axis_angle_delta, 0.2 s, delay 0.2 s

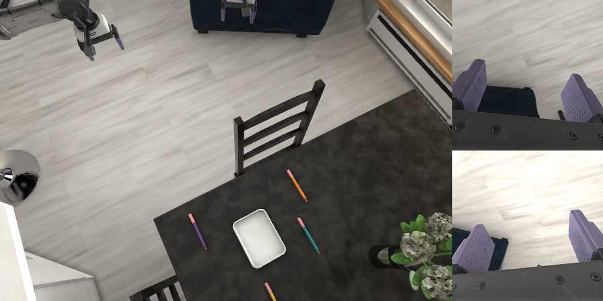R 434 -193 1020, 9 7 -99, -9 -99 -8, 94. L 475 279 986, 5 -12 -99, -48 -87 8, 94. Base. Camera 1183 -135 1774, -31 16 -94, 46 89 1

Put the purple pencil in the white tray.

right position: 0.0 0.0 0.0
left position: 0.0 0.0 0.0
base: 1.1 0.0 0.8
